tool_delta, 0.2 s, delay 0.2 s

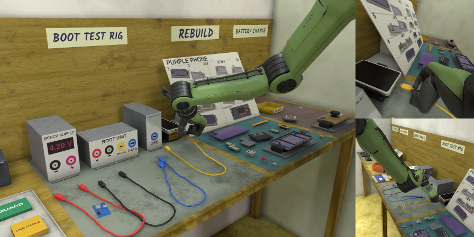R 30 388 963, -28 92 27, 77 5 63, 0, tips 18 37 107, 20 52 108, 6 44 67, -10 42 59. Base. Camera 426, 0 32 95, 100 0 0

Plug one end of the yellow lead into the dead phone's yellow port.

R504500502496499507501t500503498i500497498m500500500r500500500 B500500500
